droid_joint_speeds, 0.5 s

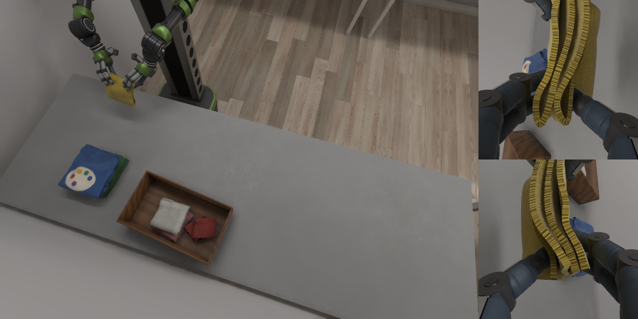R joints -22 -30 116 18 -63 -8, 386 -31 972, 75 53 -40, 48 0 88, 9, tips 0 -8 147, 12 16 148, -12 21 147. L joints -13 -31 117 22 -66 -19, 387 63 973, 74 -53 -40, -48 0 -88, 8, tips 0 9 146, 12 -15 149, -12 -18 147. Torso joints 788. Base. Camera 887 732 1835, -33 -9 -94, -28 96 1

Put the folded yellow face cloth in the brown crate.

[0.10, 0.15, -0.02, 0.01, -0.08, -0.09, 1.00, 0.000, 0.000, 0.000, 0.000, 0.000, 0.000, 0.000, 0.000, 0.000, 0.05, 0.16, -0.02, -0.01, -0.07, -0.03, 1.00, 0.000, 0.000, 0.000, 0.000, 0.000, 0.000, 0.000, 0.000, 0.000, 0.000, 0.000, 0.000, 0.000]
